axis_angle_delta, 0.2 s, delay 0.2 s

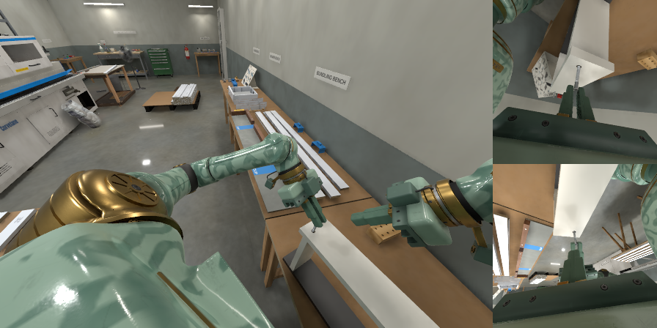R 400 50 378, -14 56 -82, -97 -25 0, 0. L 384 115 314, 0 -74 -68, 100 0 1, 9. Base. Head 48 39. Camera 88 64 691, 52 58 -63, 74 -67 0

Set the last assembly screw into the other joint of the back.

right position: 0.0 0.0 0.0
left position: 0.0 0.0 -0.9; gripper: 0.0
base: 0.0 0.0 0.0
